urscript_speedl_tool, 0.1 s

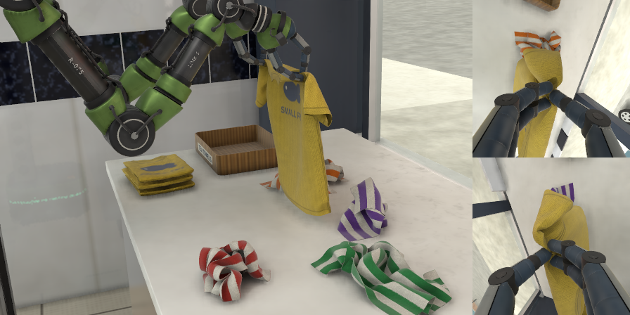R 135 248 1406, 46 87 14, -87 48 -13, 0, tips 0 -8 145, 12 4 147, -12 4 146. L 55 249 1662, 46 88 14, 79 -47 40, 0, tips 0 6 145, 12 -6 147, -12 -6 146. Base. Camera 644, -2 30 95, 100 5 0

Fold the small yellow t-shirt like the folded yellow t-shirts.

speedl(in_tool([0.014, 0.094, 0.031, -0.05, -0.03, 0.02]), a=5) # right
rq_move(255) # right
set_thumb([0.000, 0.000, 0.000]) # right
set_index([0.000, 0.000, 0.000]) # right
set_middle([0.000, 0.000, 0.000]) # right
speedl(in_tool([0.017, -0.098, 0.035, 0.15, 0.06, 0.01]), a=5) # left
rq_move(254) # left
set_thumb([0.000, 0.000, 0.000]) # left
set_index([0.000, 0.000, 0.000]) # left
set_middle([0.000, 0.000, 0.000]) # left
set_base([0.000, 0.000, 0.00])
